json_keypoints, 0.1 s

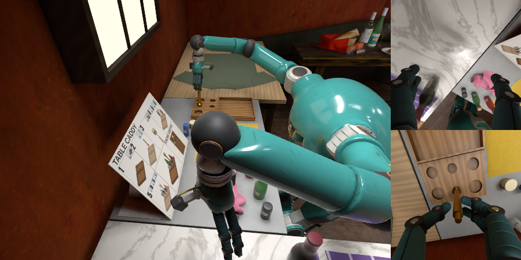R 549 -394 146, -1 1 -100, 23 97 1, 17, tips 0 -18 145, 12 16 147, -12 17 147. L 498 468 267, 0 -1 -100, 47 -88 1, 126, tips 0 75 145, 12 -74 147, -12 -74 147. Base. Camera 510 730 711, 5 -79 -61, -100 -3 -4
{"right": {"points": [550.0, -394.6, 266.3, 545.2, -411.8, 146.2, 553.6, -375.7, 146.4], "thumb": [0.0, -17.7, 145.3], "index": [11.5, 16.3, 146.7], "middle": [-11.5, 16.5, 146.7]}, "left": {"points": [497.9, 469.2, 386.7, 532.2, 403.5, 267.4, 463.3, 532.3, 266.1], "thumb": [0.0, 75.1, 145.4], "index": [11.5, -74.1, 146.5], "middle": [-11.5, -74.1, 146.5]}, "base": [0.0, 0.0, 0.000]}

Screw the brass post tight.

{"right": {"points": [551.2, -395.1, 266.3, 555.6, -411.7, 146.1, 546.0, -375.8, 146.5], "thumb": [0.0, -17.0, 145.2], "index": [11.5, 16.6, 146.8], "middle": [-11.5, 17.1, 146.8]}, "left": {"points": [498.0, 469.0, 386.7, 532.3, 403.3, 267.3, 463.4, 532.2, 266.0]}, "base": [0.1, 0.0, 0.000]}
